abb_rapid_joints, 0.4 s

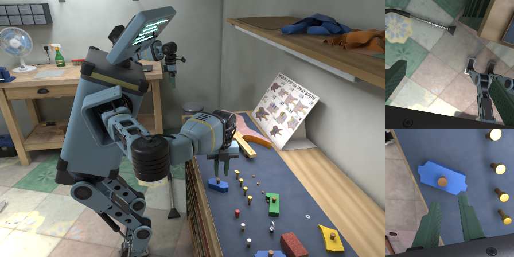R joints 127 80 -104 118 91 -88 -42, 403 -407 104, 0 -1 -100, 98 -17 0, 24. L joints 138 83 -98 121 -80 101 -142, 374 415 191, 1 0 -100, -2 -100 0, 110. Torso joints 433. Base. Camera 109 -1173 711, 21 86 -46, 97 -25 -2
T_ROB_R: MoveAbsJ [127.3,79.6,-104.3,118.5,91.4,-88.2,-41.5], vmax, fine, tool0;
T_ROB_R: g_MoveTo 24.3;
T_ROB_L: MoveAbsJ [137.5,83.4,-98.3,121.1,-80.0,101.2,-142.4], vmax, fine, tool0;
T_ROB_L: g_MoveTo 110.0;
Set_torso [433.3];
Set_base [0.0,0.0,0.0];

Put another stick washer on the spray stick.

T_ROB_R: MoveAbsJ [127.3,79.5,-104.4,118.3,91.4,-88.2,-41.5], vmax, fine, tool0;
T_ROB_L: MoveAbsJ [137.5,83.2,-98.3,121.1,-80.0,101.2,-142.3], vmax, fine, tool0;
Set_base [1.0,-1.1,1.2];
